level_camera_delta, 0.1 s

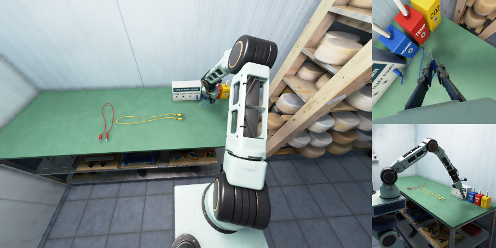R 194 629 712, 24 89 38, 83 1 -56, 14. Base. Head -4 52. Camera 715, 0 79 62, 100 0 0

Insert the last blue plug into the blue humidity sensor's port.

R493504512501482500487 B500500500
